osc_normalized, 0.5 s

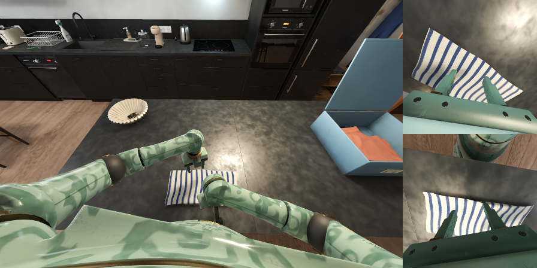R 245 -1 84, 7 3 -100, -50 86 -1, 60. L 385 94 83, -8 -3 -100, 50 -86 -1, 60. Base. Head 10 50. Camera 91 13 713, 63 11 -77, 17 -99 0

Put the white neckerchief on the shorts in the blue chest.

[0.083, 0.223, -0.186, 0.017, -0.024, -0.526, -0.09, 0.035, -0.199, -0.186, -0.020, 0.022, -0.539, -0.09, 0.000, 0.000, 0.000, 0.000, 0.000]
